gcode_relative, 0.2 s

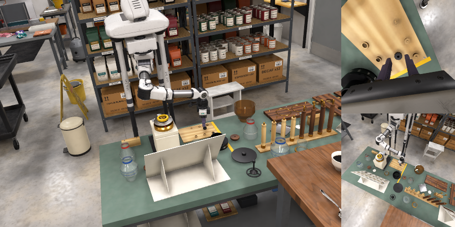R 594 286 58, -1 0 -100, -94 35 1, 36. Base. Camera 2274 -204 1117, -87 14 -48, 23 97 -12

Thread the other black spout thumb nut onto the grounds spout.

G91 G1 X1.0 Y1.7 Z-8.0
